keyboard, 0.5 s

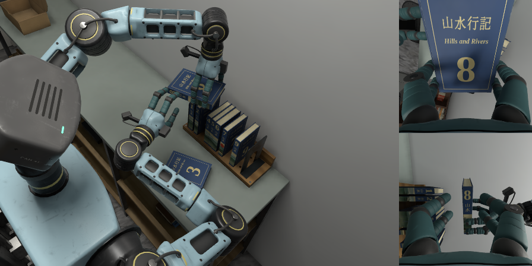R -41 665 644, 44 0 90, 0 -100 0, 50, tips 19 -33 131, 19 33 131, -19 33 131, -19 -33 131. L 69 652 685, 0 100 0, 44 0 90, 99, tips 19 58 132, 19 -58 132, -19 -57 132, -19 58 132. Base. Camera 1748, 5 78 62, 100 -7 0

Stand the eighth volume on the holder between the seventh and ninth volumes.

R> d16 r1 w30 L> x15
